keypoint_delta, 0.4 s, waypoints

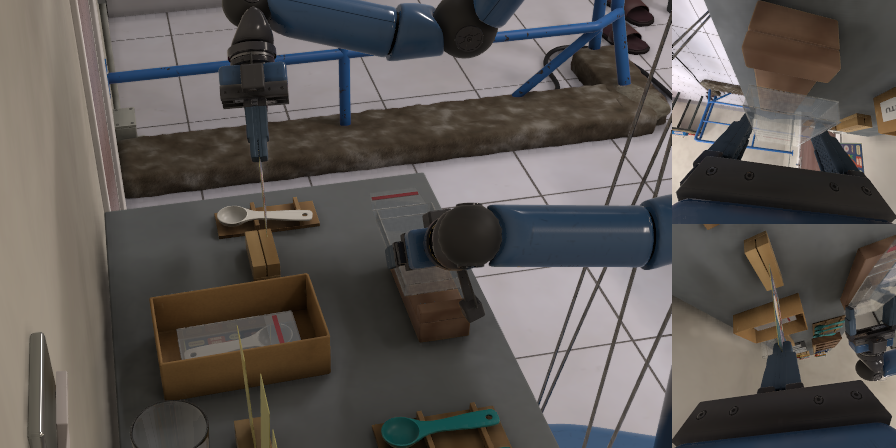R -118 835 1328, 8 67 -73, 100 -4 7, 0. L 110 936 1220, -17 67 72, -98 -1 -22, 82. Base. Camera 1025, -1 59 81, 100 1 0

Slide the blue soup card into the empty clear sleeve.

R514459534483486489473482480 L479504489477468505461469528 B500500500
